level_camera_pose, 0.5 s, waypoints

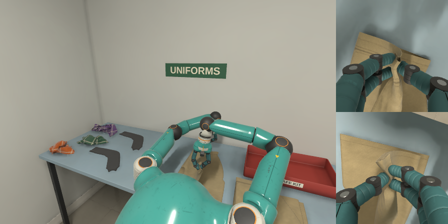R 143 565 807, -14 99 3, -98 -14 16, 0, tips 0 -12 145, 12 3 146, -12 2 146. L 278 636 1211, -8 93 36, 98 14 -14, 0, tips 0 14 144, 12 -3 146, -12 -4 146. Base. Camera 735, -1 32 95, 100 3 0
R536641452486599503402486516000t500500500i500500500m500500500 L570659553492593536598514486000t500500500i500500500m500500500 B500500500

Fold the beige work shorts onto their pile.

R536641452486599502402486516000t500531481i500477486m500477486 L569659553492593536598514486000t500472484i500524486m500523486 B502496502
